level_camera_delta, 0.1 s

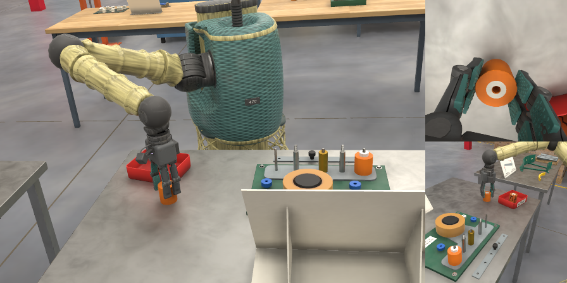R -203 718 1191, -1 100 0, -56 -1 83, 47. Camera 754, -4 44 90, 100 10 0

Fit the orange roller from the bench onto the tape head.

R501490500500500500490
